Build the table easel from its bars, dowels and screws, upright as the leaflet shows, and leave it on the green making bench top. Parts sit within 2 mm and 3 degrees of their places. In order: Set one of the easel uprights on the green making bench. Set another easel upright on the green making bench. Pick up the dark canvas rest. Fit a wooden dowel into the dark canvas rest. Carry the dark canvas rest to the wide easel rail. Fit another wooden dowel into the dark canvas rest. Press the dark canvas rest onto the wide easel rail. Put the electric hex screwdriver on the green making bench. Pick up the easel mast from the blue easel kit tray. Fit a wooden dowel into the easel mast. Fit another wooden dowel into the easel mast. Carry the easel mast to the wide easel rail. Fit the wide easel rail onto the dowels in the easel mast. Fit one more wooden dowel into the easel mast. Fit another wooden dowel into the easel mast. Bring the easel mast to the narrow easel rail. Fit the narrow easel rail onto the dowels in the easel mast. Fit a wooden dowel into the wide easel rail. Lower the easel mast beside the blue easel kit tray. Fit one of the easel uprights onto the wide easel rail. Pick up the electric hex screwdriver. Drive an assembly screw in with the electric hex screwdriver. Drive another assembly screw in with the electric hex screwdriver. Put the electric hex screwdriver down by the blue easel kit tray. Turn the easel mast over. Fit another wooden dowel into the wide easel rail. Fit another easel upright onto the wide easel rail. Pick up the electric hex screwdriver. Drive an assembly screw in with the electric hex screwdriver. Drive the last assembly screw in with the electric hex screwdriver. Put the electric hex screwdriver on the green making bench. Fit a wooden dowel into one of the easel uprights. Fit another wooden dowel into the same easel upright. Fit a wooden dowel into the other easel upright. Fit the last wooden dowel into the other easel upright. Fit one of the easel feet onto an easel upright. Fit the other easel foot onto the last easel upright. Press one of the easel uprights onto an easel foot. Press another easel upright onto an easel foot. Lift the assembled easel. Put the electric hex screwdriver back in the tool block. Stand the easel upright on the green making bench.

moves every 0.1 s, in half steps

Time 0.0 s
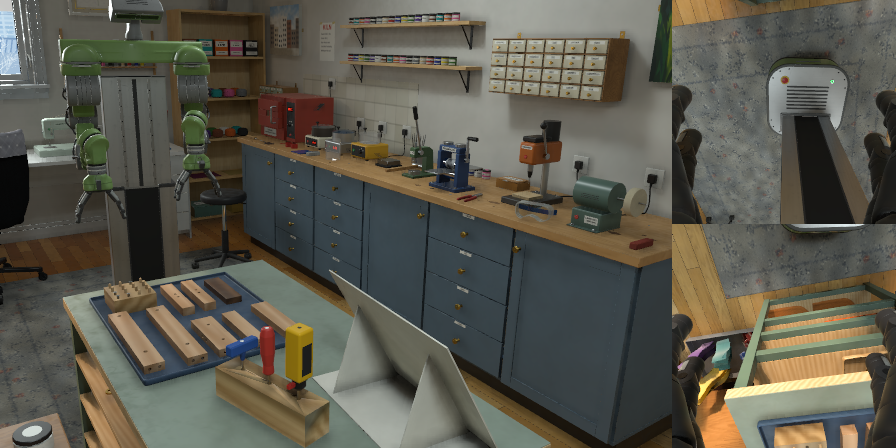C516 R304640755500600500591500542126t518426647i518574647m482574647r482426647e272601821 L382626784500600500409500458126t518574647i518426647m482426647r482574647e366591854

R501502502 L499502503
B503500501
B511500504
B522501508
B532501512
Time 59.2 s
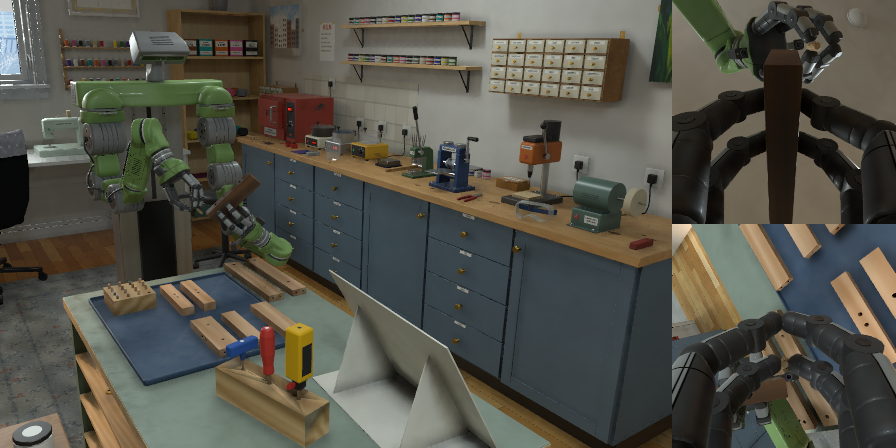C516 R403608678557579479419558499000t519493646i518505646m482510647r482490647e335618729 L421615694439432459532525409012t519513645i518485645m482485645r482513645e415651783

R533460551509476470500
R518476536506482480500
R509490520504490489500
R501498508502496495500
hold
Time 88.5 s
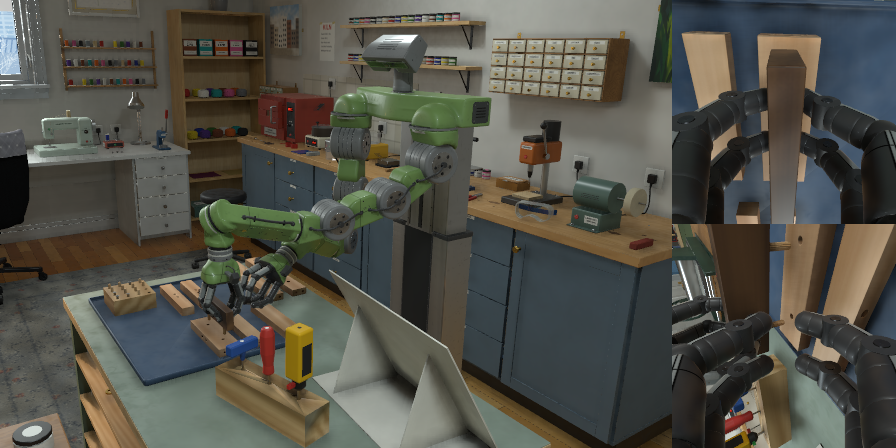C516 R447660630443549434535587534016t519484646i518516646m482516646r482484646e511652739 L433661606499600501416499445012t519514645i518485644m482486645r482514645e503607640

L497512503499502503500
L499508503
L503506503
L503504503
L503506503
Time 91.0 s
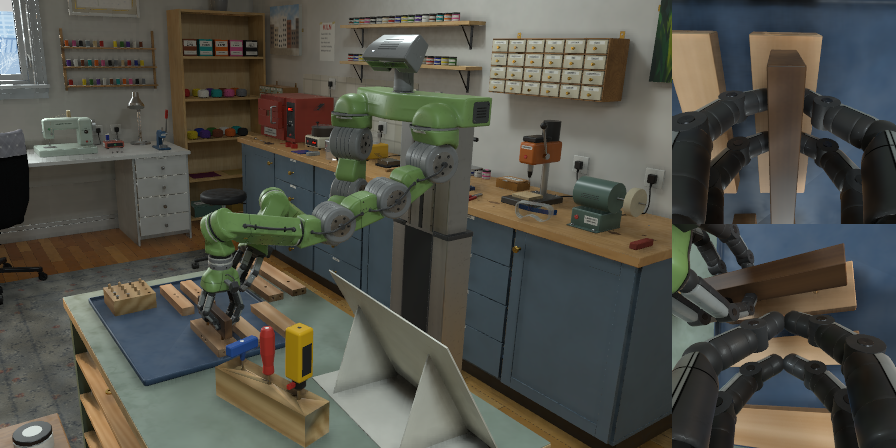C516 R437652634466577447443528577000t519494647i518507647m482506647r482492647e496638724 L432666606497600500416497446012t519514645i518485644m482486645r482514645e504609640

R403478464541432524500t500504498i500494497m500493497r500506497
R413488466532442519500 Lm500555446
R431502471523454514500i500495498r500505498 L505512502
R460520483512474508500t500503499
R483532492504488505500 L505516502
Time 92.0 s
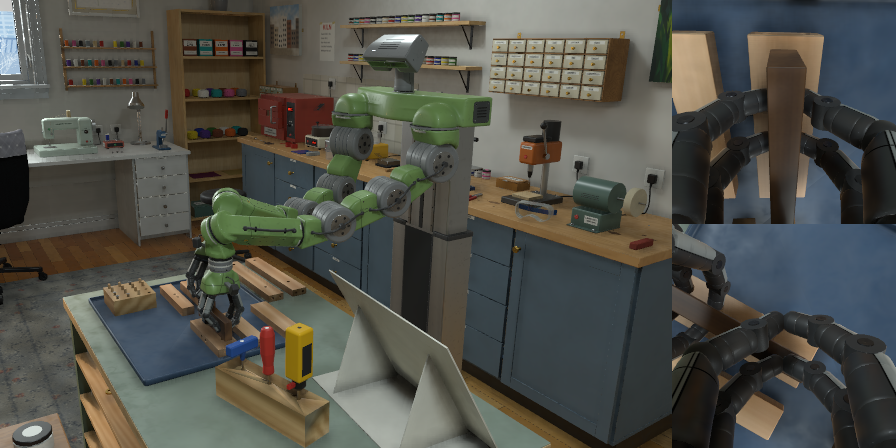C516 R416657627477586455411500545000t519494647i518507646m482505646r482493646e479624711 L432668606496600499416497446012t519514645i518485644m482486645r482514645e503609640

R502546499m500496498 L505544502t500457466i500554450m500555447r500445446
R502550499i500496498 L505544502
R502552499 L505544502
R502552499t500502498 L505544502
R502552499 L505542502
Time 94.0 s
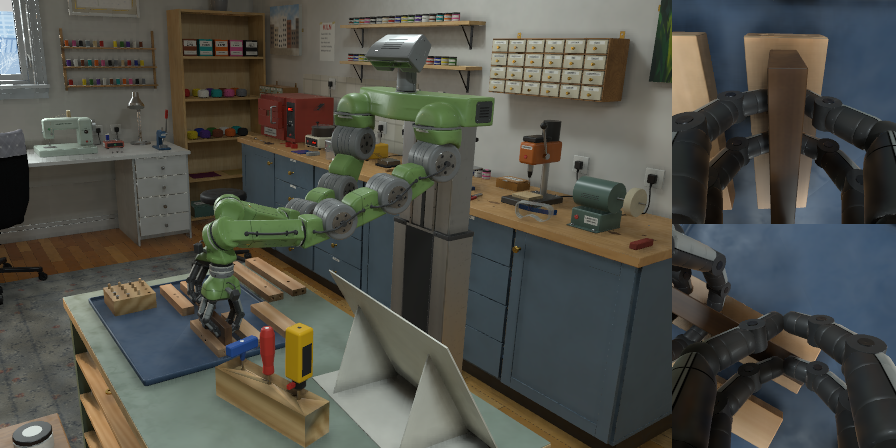C516 R416660626476585454411498545000t519494646i518507646m482505644r482493643e479625711 L432672606495600499416495446012t519514644i518485643m482486643r482514644e503608640

Rm500498501
hold
Rr500501501 L505556502
hold
R502558499 L505554502
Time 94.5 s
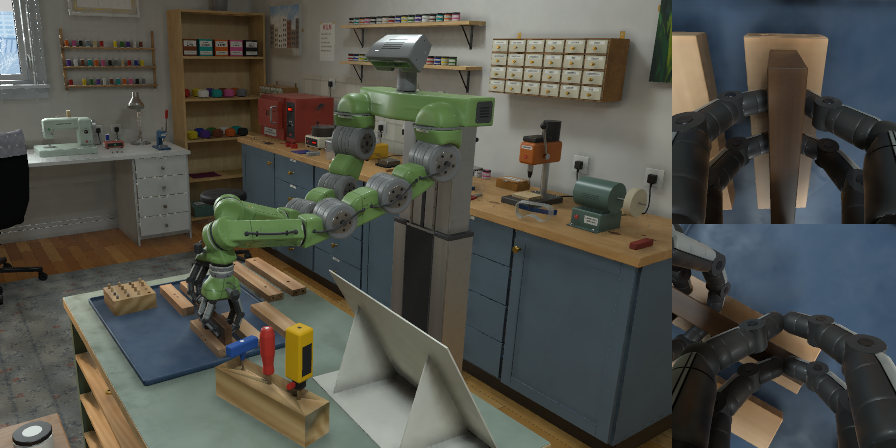C516 R416660626476585454411499545000t519494646i518507646m482505643r482493643e479625711 L432672606495600499416495446012t519514644i518485643m482486643r482514644e503608640

R502552499m500499501 L505548502
R503540501 L505540502
R503524501 L505528502
R501508502r500500501 L505516502
R501494502 L505504502
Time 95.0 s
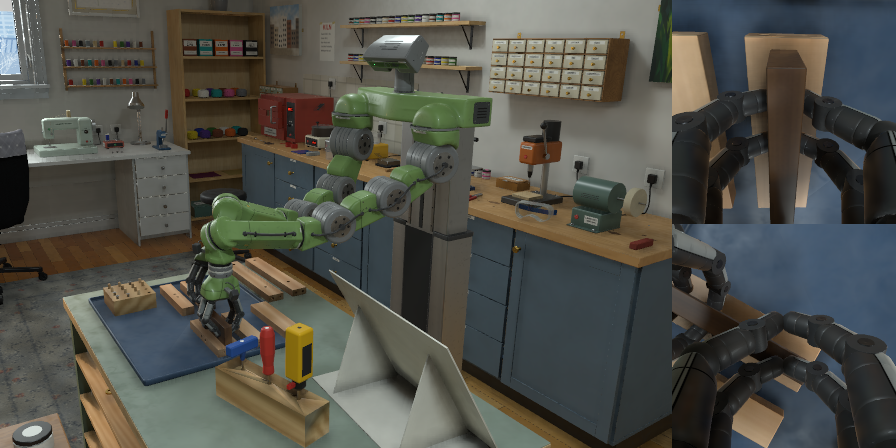C516 R416660626477587455411500545000t519494646i518507646m482505644r482493644e479625711 L432672606497600500416497446012t519514644i518485643m482485644r482514644e503609640

R503486501t500502499 L505498502
R504482500 L506496504t500462474i500550461m500551459r500449458
R505486502t500498501i500502501m500507502r500493502 L508494503t500482492i500525488m500526488r500474487
Rt500501501i500499501m500503502r500497502 Lt500501500i500501500m500501500r500499500
Li500500499m500500499r500501500
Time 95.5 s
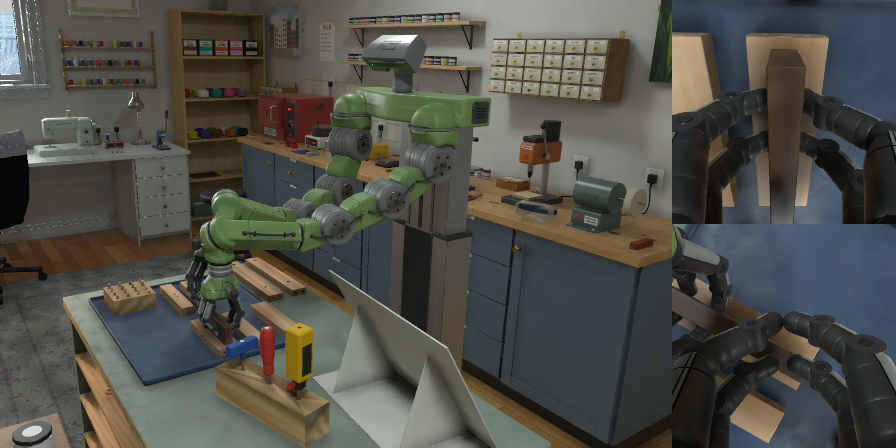C516 R416657626477587455411500545000t519493647i518507647m482510647r482488646e479624711 L433671606498600500416498446016t519516645i518484645m482484645r482516646e504610640

Rm500499500 L503498503t500501499i500499499m500499499
Rm500497500r500503500 Lt500501499i500499499m500499499r500500499
Rt500502499i500497499m500497500r500503500 Lt500504500i500497500m500496500r500503499
Rm500497500r500504500 Lt500507501i500493501m500493501r500508500
Rr500504500 Lt500507502i500493502m500493501r500509501
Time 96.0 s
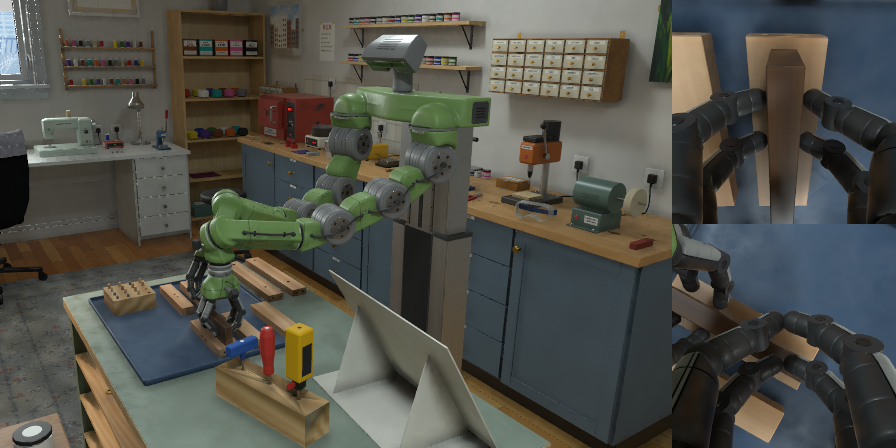C516 R416658626477587455411500545000t519494647i518507647m482507647r482491647e479624711 L433671606498600500416498446027t519522645i518478644m482478645r482521645e504610640

Rt500502499i500496498m500498499r500502499 Li500495502m500495501
Rt500505498i500493497m500495497r500504497 Lt500503501m500497501r500503501
Ri500493497 Li500499501
Ri500493497m500495498r500504498
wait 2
R501492502t500503498i500494497 L503490503
R502482504m500497499r500503499 L503480503
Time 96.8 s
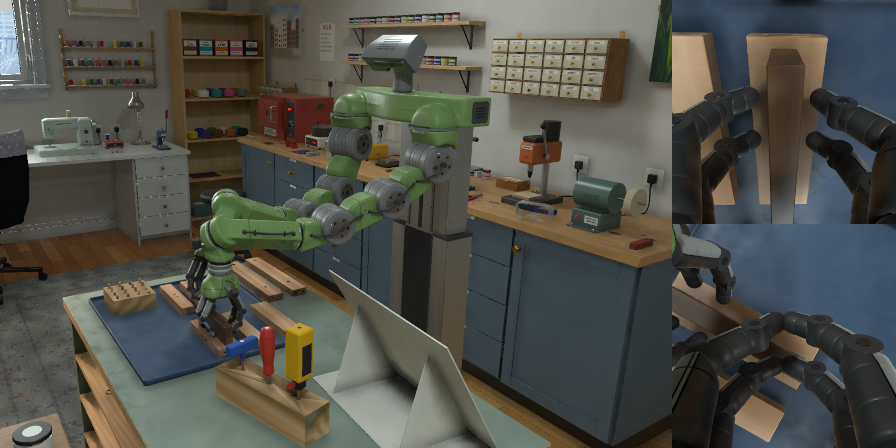C516 R416657626477587455411500545000t519494647i518506647m482505646r482492646e479624711 L433670606498600500416498446035t519526646i518474647m482474646r482526646e504610640

R502466505498502501500t500494500i500504499m500506500r500495500 L503466503
R503452512497508503500t500479501i500521501m500521501r500481501 L503452503
R507442530495518509500t500470501i500531501m500531501r500471501 L500442500495502502500
R511438550491528515500t500475499i500528500m500527500r500475500 L494440496486504504500
R514436568486538519500t500487499i500516499 L483436492473506508500
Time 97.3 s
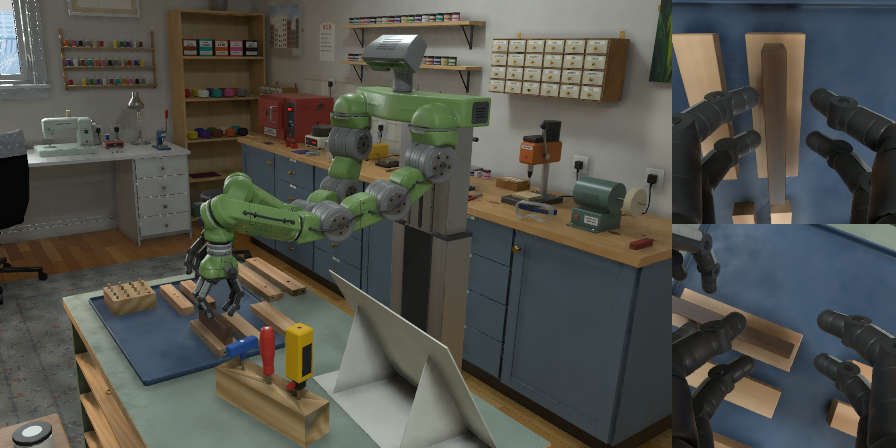C516 R417643634464581455419496558055t519464647i518535647m482534647r482465647e483626714 L431656605495600493415492448035t519526646i518474647m482474646r482526646e504608641

R516436580482546523500i500506499 L474434490462506512500
R515436585478548525500r500498500 L470428491454508516500
R514436586476548526500m500501500 L471422493451508517500
R513438584473546527500 L477412497450506520500
R513438584471544528500 L483406501451504522500
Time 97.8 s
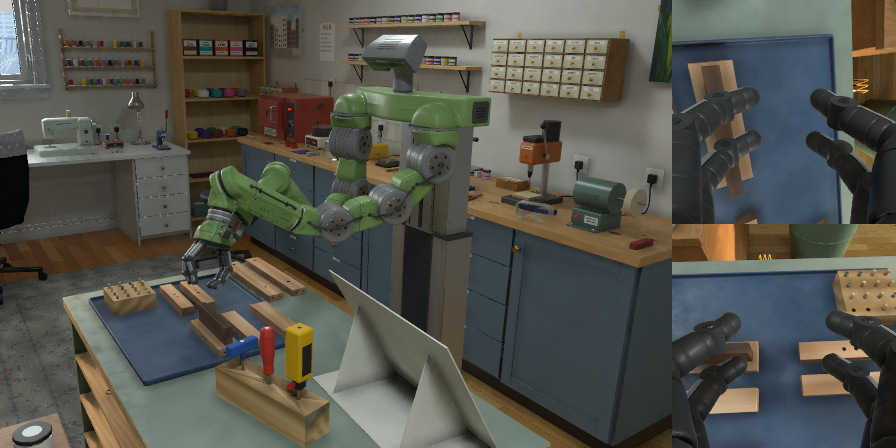C516 R420625656429559461451499587060t519462647i518538647m482538646r482462646e497636727 L423635602478586454416459463035t519526646i518474647m482474646r482526646e504612651

R513438584469542529500 L492402506452504521500
R515438583467540530500 L499400512454502520500
R515438583465538530500 L506404515461500519500
R512438582463536531500 L511414515466498517500
R510442577465530530500 L511438510475498513500
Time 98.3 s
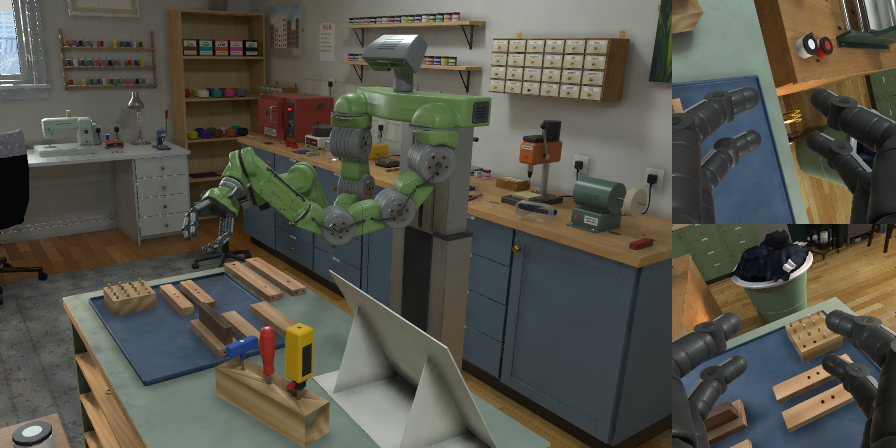C516 R422608678407527475480520596060t519462647i518538647m482538646r482462646e508644740 L423610604465560428425436483035t519526646i518474647m482474646r482526646e506617660

R510448568469526529500 L508464508486498508500
R509462551477520521500 L505482502493500503500
R505476531485514515500
R502488514
Re500500500 Le493508499
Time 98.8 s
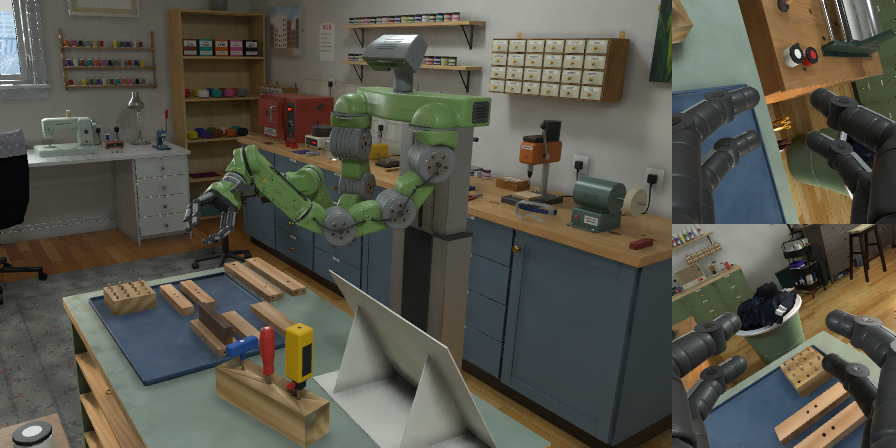C516 R423600688402510484488533594060t519462647i518538647m482538646r482462646e512647746 L424606604464555425427433486035t519526646i518474647m482474646r482526646e507618662

L503500501
hold
hold
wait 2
R504500500 L502500499
hold
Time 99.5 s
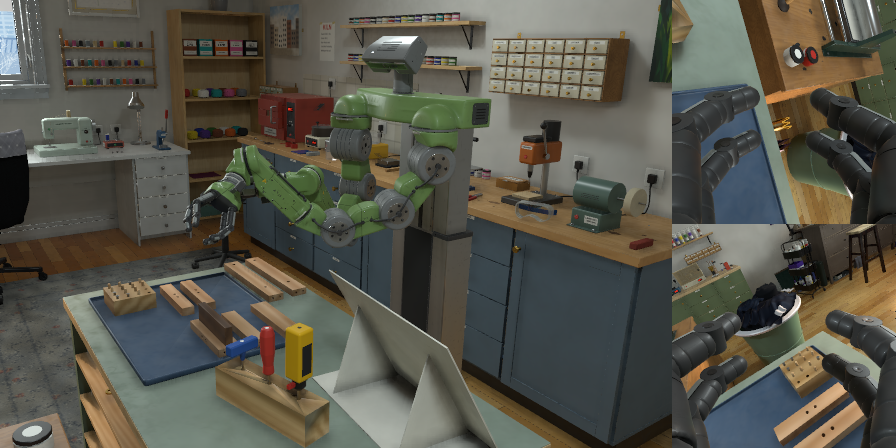C516 R423600688402510484488532594060t519462647i518538647m482538646r482462646e512647746 L423606604464555425427434486035t519526646i518474647m482474646r482526646e506619662

L504500498
R502498499
hold
hold
B499502499
